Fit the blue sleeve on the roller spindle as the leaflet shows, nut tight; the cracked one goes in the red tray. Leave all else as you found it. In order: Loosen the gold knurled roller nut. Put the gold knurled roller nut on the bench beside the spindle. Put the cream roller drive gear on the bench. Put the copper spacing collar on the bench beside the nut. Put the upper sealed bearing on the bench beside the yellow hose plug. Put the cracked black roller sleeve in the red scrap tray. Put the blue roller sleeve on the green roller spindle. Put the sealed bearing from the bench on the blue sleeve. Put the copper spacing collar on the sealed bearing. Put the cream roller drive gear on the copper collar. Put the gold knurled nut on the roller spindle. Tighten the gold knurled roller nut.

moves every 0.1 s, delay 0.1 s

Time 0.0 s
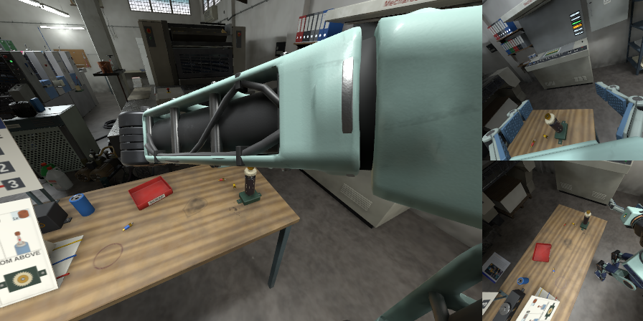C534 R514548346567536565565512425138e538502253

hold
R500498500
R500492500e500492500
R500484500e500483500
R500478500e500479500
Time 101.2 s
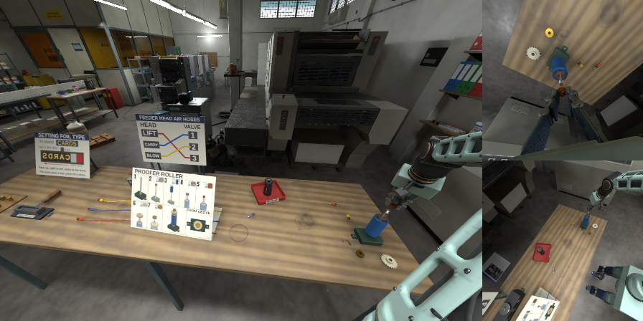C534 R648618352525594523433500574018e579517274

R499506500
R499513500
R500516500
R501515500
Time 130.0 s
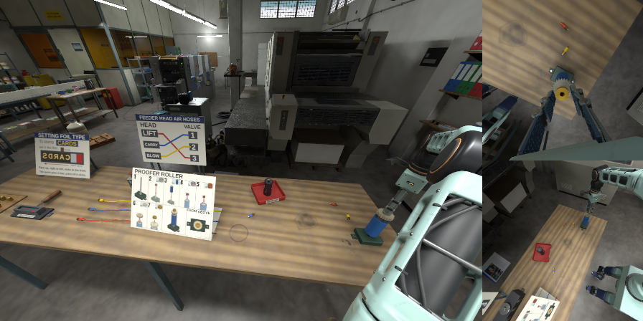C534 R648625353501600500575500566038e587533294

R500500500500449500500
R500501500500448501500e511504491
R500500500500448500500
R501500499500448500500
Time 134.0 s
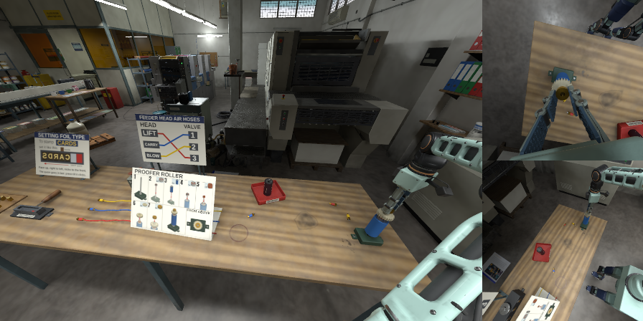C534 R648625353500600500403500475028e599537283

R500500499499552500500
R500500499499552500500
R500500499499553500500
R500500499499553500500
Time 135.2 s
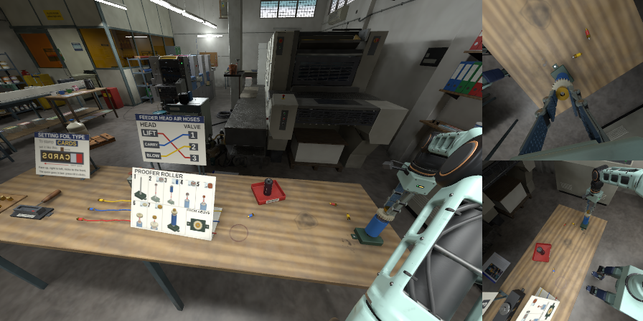C534 R648625353500600500555500584028e588533293

R500500500499552500500
R500500500499553500500e494500507
R500500500500552500500
R500500500500552500500
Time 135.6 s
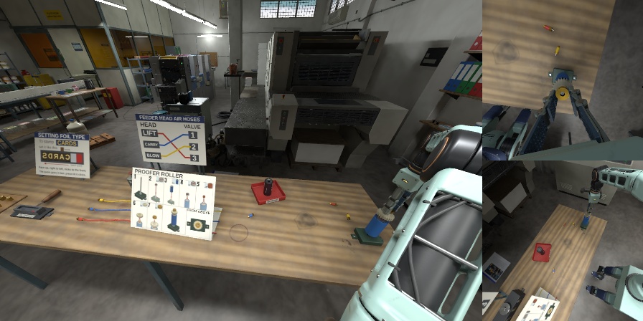C534 R648625353500600499598500519028e585533296

R501500501500552500500
R501500501500539500500
R501500501500518500500
hold
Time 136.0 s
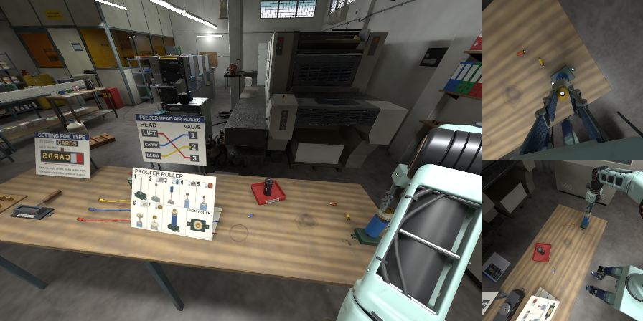C534 R648625353501600499587499450028e582533300

hold
R501500500500499500510
hold
hold
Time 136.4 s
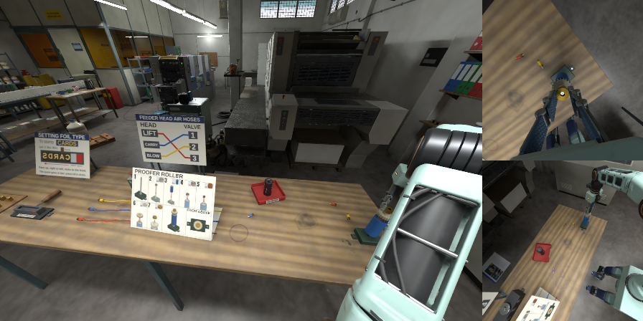C534 R648625353501600499585499447031e581533300

hold
R500500500500495500500
R500500500500475500500
R500500500500456500500
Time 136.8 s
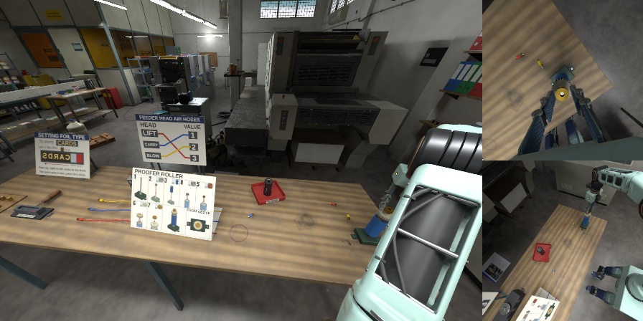C534 R648625353501600499586499449038e582533300

R500500500500449500500e510500490
R500500500500448500500
R500500500500448500500
R500500500500447500500
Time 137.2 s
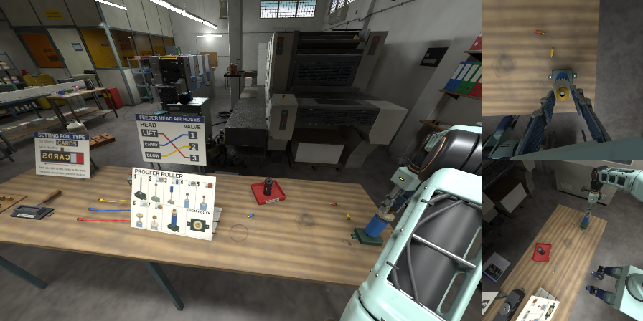C534 R648625353501600499598500519038e585533296

R500500500500448500500
R500500500500448500500
R500500500500448500500
R500500500500448501500e511503490
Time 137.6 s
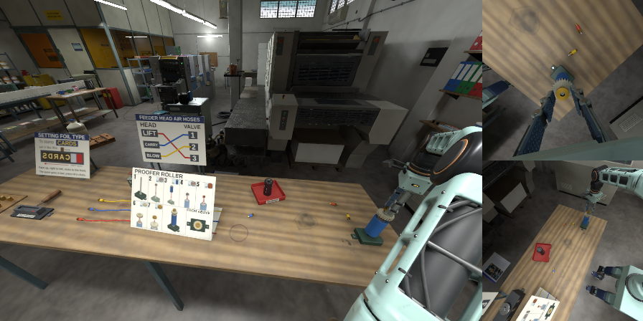C534 R648625353501600499554500584038e588533293

R500500500500448501500
R500500500500447500500
R499501500500448500500
R500501500500448500500
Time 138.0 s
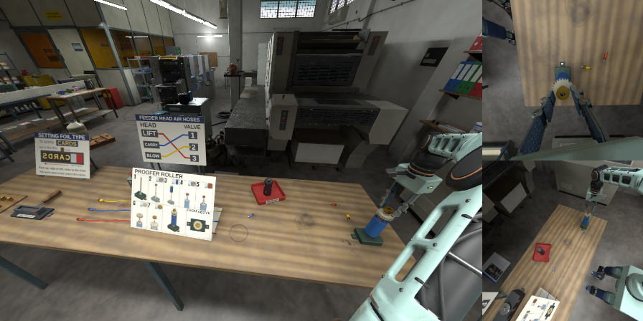C534 R648625353500600499477501597038e592534289

R501500500500447500500
R500500500500448500500e510504491
R499500500500448500500
R500500499500448501500
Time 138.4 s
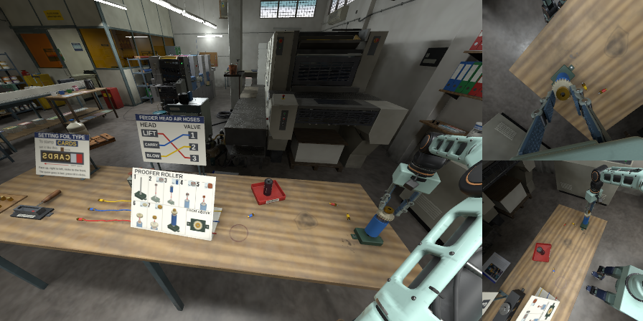C534 R648625353501600499414501552038e595535286

R500500500500447501500
R500500500500448500500
R500500500500448500500e509506491
R499500500500447500500
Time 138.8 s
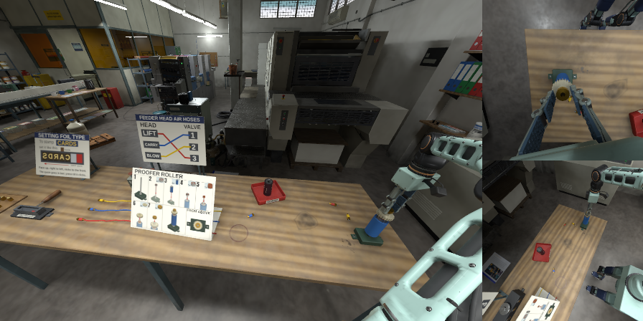C534 R648625353500600499403500475038e599537283

R500500500500448500500
R500500500500447500500
R500500500501448500500
R500500500501447501500
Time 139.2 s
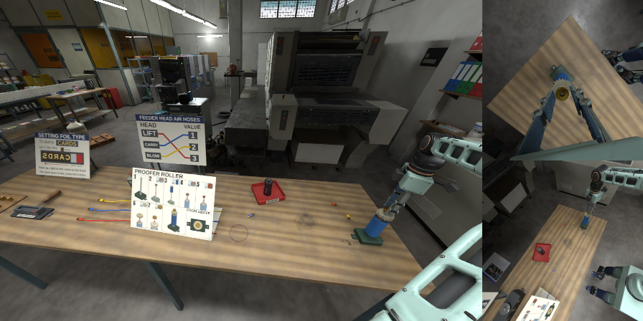C534 R648625353501600499450499413038e602540280

R500500500500447500500e510510494
R500501500500453500500
R500500500500472500500
hold
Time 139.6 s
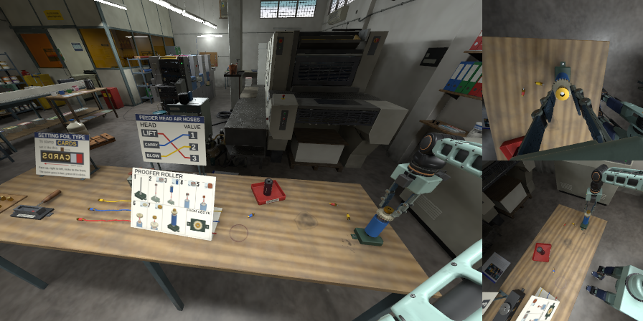C534 R648625353500600499525499403038e606543277

hold
R500500500500500500462
hold
hold
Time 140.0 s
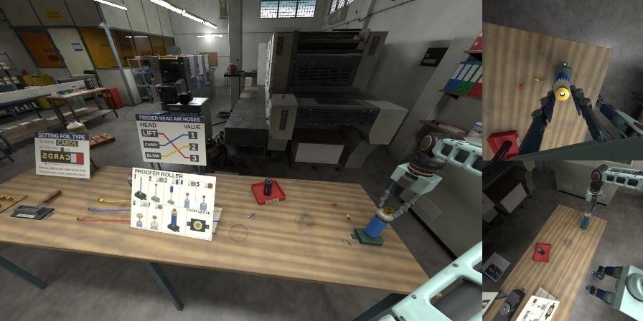C534 R648625353500600499533499406037e606544277

hold
hold
hold
R500500500500506500500
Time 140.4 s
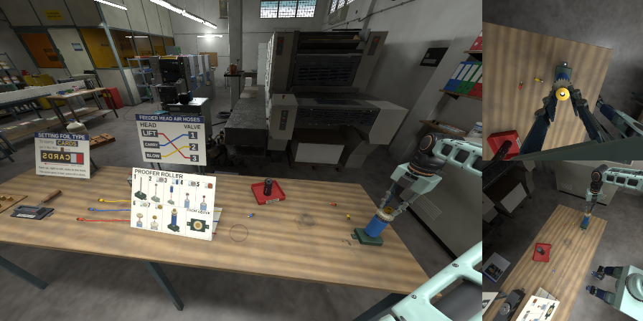C534 R648625353500600499533499406029e606544277

R500500500500525500500
R500500500500543500500
R500501499500551500500
R500501499500553500500e493493505
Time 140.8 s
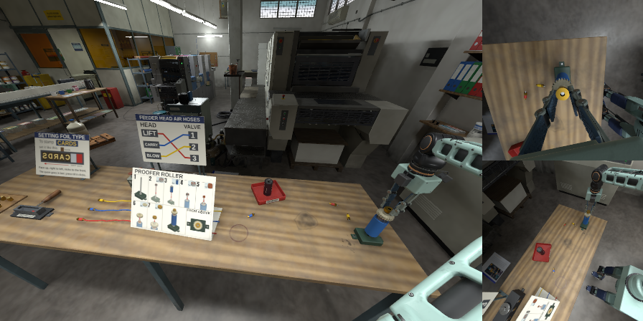C534 R648625353500600500498500400029e605542278

R500501499499553500500
R500501499499553500500
R500501499500552500500
R500501499499552500500e494496506
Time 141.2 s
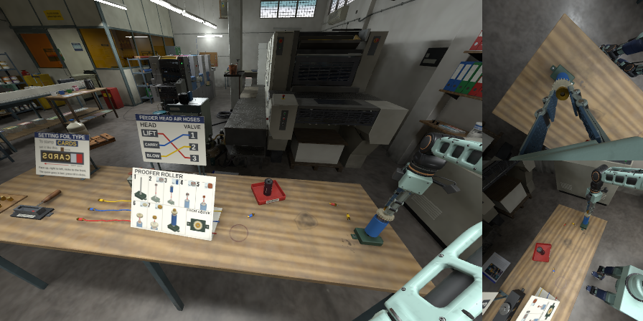C534 R648625353500600500427500432029e601539281

R500501499499553500500
R500501499499553500500
R500501499499552500500
R500501499499552500500
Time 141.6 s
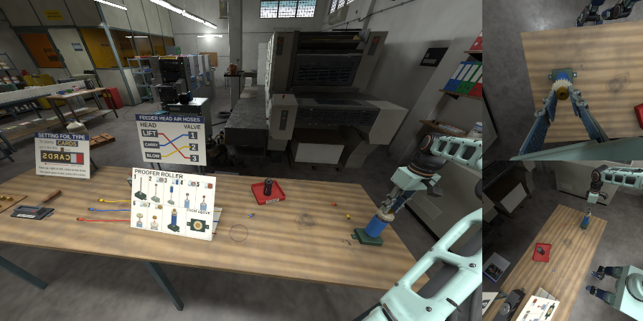C534 R648625353501600500400501505029e598536284

R500501499500552500500
R500501499500552500500e494498506
R500501499499553501500
R500501499500553501500
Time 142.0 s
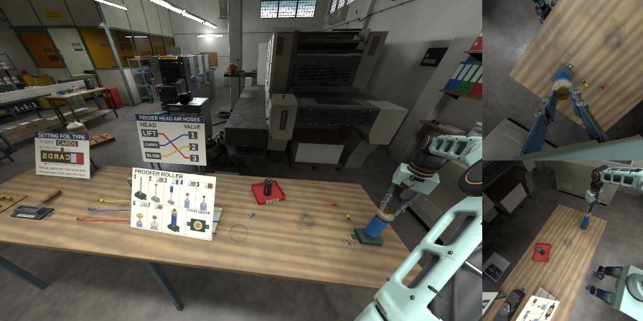C534 R648625353501600500434501575029e594534287

R500501499500553500500
R500501499500552500500
R500501500500552500500
R500501500499553500500e493499507
